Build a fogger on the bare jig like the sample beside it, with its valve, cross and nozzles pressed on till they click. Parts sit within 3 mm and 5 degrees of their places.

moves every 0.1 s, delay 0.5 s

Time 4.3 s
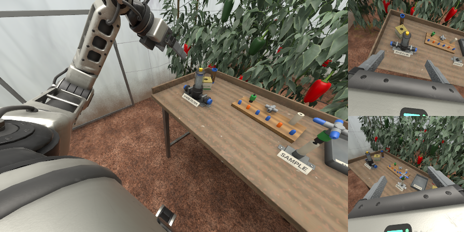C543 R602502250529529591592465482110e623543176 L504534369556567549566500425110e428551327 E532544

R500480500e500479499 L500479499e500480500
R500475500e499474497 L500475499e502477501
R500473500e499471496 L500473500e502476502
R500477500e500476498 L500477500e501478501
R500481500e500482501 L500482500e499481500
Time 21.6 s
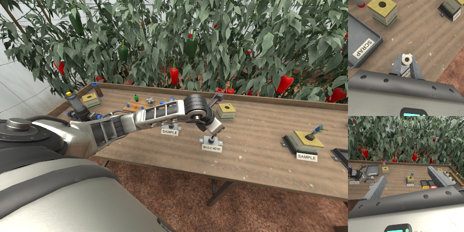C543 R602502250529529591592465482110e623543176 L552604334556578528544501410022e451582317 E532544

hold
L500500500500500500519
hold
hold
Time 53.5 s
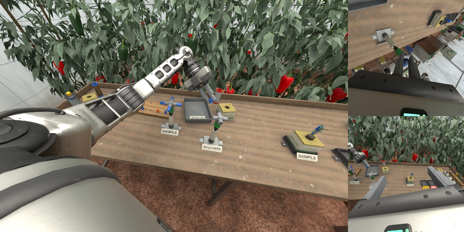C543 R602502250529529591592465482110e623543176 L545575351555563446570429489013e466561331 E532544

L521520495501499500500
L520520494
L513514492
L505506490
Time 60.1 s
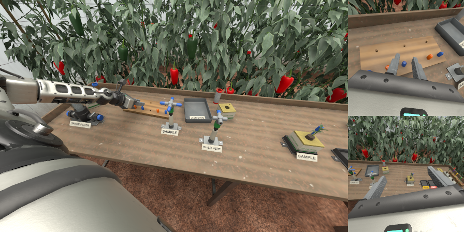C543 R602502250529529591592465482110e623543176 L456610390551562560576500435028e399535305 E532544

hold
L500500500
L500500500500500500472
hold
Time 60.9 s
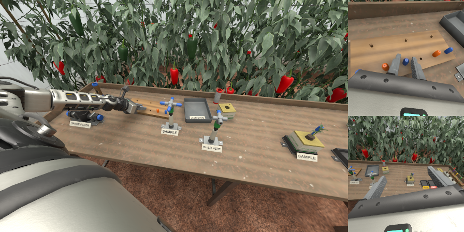C543 R602502250529529591592465482110e623543176 L457617391551562560576501435014e400541306 E532544

L502471498497498497500
L503472497494496496500
L505475497493494495500
Re500501500 L506475496491492494500e496488494
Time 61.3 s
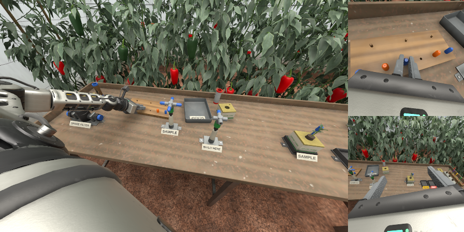C544 R602502250529529591592465482110e623543176 L457616391551562560576500435013e400540306 E532544

L508469494489491493500e495487492
L510462492488489492500e495485491
L512464489487488491500
L514465489487488490500
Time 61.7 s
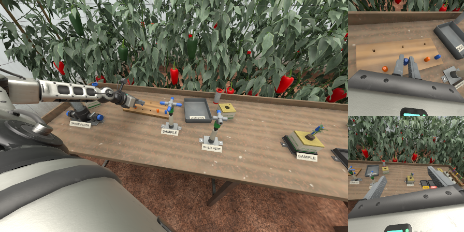C543 R602502250529529591592465482110e623543176 L458604389551563559580492440013e398532304 E532544

L516466487487489490500
L519467485487489491500
L521469484487489491500
L522472483487489491500
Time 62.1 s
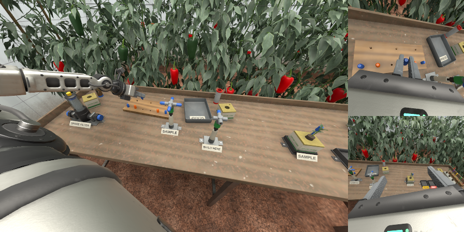C543 R602502250529529591592465482110e623543176 L462589386549567556586474456013e396526301 E532544

L524475481487489491500
L526478479487489490500
L528480479487489490500
L529483478487489491500
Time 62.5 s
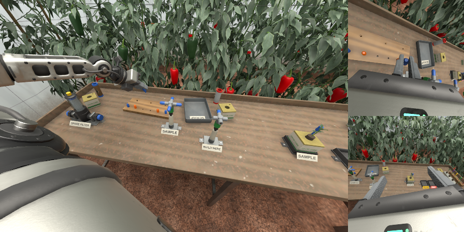C543 R602502250529529591592465482110e623543176 L471574379550570550586453480013e396523299 E532544

L530487477487489491500
L531490476487489491500
L532492476487489491500
L532495475487489491500
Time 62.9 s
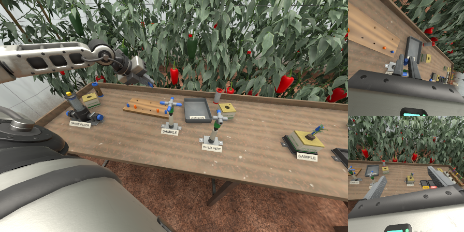C543 R602502250529529591592465482110e623543176 L481565371552572546581441501013e396525301 E532544

L532498475487489490500e518521518
L532501475487489490500e521519518
L532504475487489491500
L531507475487489491500
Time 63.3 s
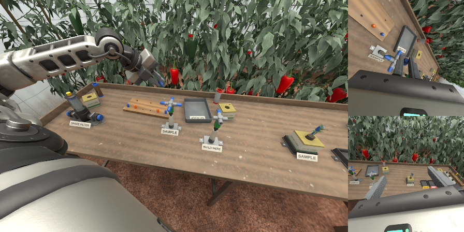C543 R602502250529529591592465482110e623543176 L494560361554574541570434526013e401535308 E532544

L531509476487489491500
L531511476487489491500
L530513477487489491500
L528517478487489491500
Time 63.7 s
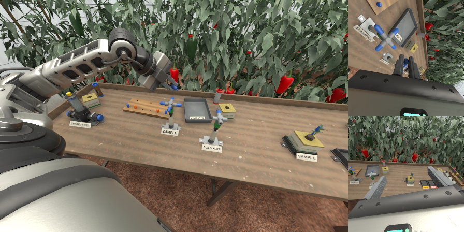C543 R602502250529529591592465482110e623543176 L510561349559573536553432552013e410545316 E532544

L527520478487489491500
L524522481488489492500
L518519486490491493500
L512513490493494495500
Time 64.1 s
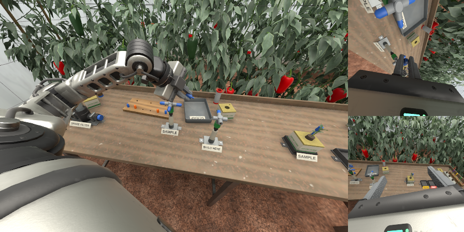C543 R602502250529529591592465482110e623543176 L523566339563571532533438571013e421555322 E532544

L506507495e507514496
L502503498499499499500e505511496
hold
L500500500
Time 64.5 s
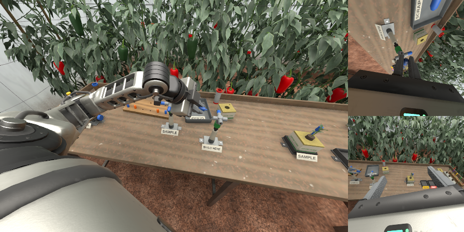C543 R602502250529529591592465482110e623543176 L533574332566569530515448584013e430565322 E532544

hold
hold
hold
hold
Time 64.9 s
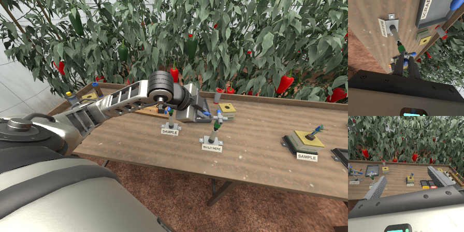C543 R602502250529529591592465482110e623543176 L534576331567568530513450585013e432569321 E532544

hold
L502510507
L504521513
L506523513501500501500
L509518510
L510510505
L508503501
L507500499
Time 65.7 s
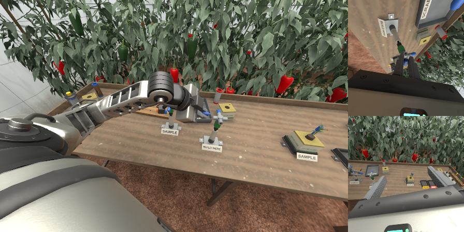C543 R602502250529529591592465482110e623543176 L535580334567568530513450585013e431571319 E532544

L507500499
L509500499
L513500498
L517501497
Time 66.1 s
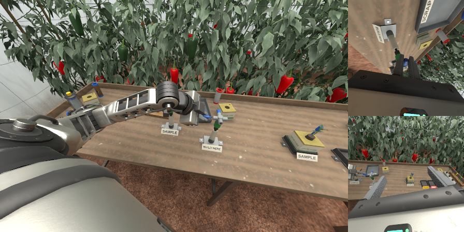C543 R602502250529529591592465482110e623543176 L538585336566568530514449585013e435574319 E532544

L520501496
L518501496
R504502500
R506502499
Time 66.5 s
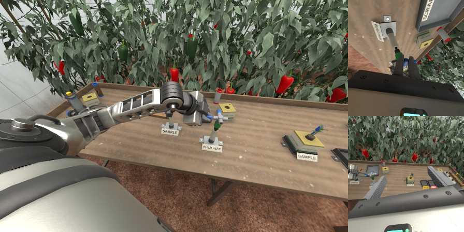C543 R602501250529529591592465482110e623543176 L541585336566569531514449585013e439575320 E532544

hold
L512501497
L507501499
L502500500
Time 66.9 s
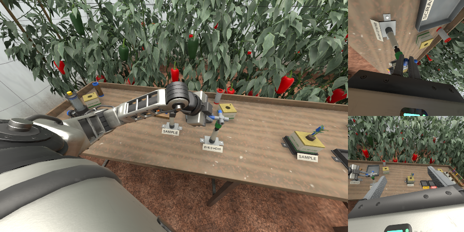C543 R602501250529529591592465482110e624543176 L543585336564570532514449585013e443576320 E532544

R502501501 L497500501
L497500501
hold
R498500501 L497500501
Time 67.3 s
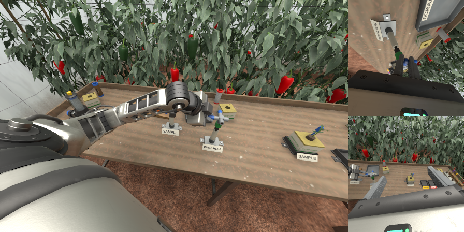C543 R602501249529529591592465482110e623543176 L542585336564570532514449585013e441575320 E532544

Le496495501
hold
R500499499 L497499501
hold
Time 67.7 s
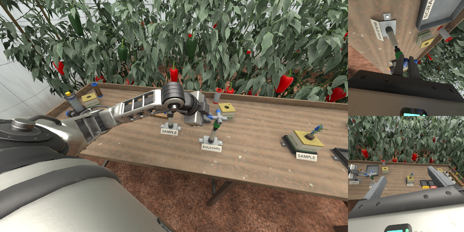C543 R602502250529529591592465482110e622543176 L541585336566568530514449585013e437575319 E532544

L497499501500499500520
R499500500
hold
hold
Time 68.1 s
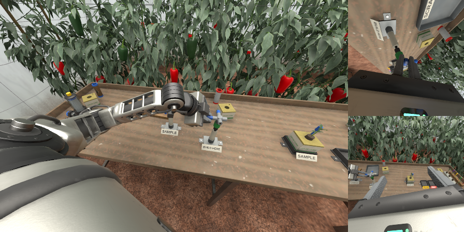C543 R602502250529529591592465482110e622543176 L541585336567568530514449585013e437575319 E532544

L498499499
L491492496
L483483494500500501500
L477473495500500504500
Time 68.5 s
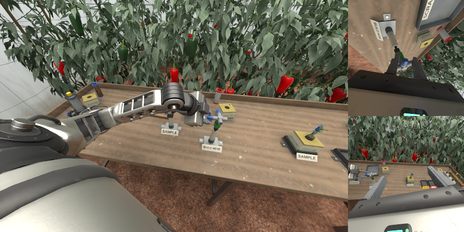C543 R602502250529529591592465482110e623544176 L541585336567568531513449585033e437575319 E532544

L473466499500499508500
L470462505500498513500
L468461511500497517500
L464463518501496518500
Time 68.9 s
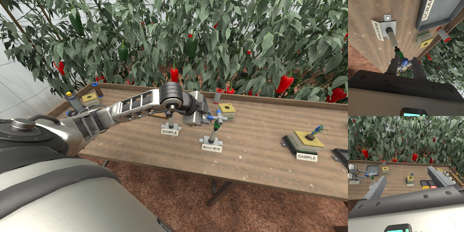C544 R602502250529529591592465482110e623544176 L538583335566568531513449585033e434572320 E532544

L461467521501497518500e500464513
L458472525501497518500e490459508
L456477528501496519500e481455503
L455483530500496519500e478459498
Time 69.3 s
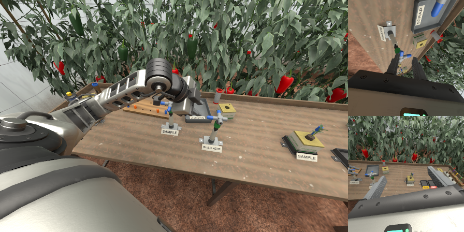C543 R602502250529529591592465482110e623544176 L524566336552579532520452585033e435561326 E532544

L454488531500496518500e478467494
L453494532501496518500e480474492
Re501501503 L452499533501497518505e483479491
Re501501501 L453504533501497518500e485484491
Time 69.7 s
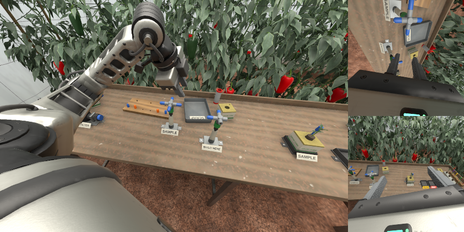C543 R602502250529529591592465482110e623543176 L508554345531588535527456586033e431544330 E532544

L454509532501496518500e489492493
L455514531502496518500
L456519530501497519500
L458524529501497519500
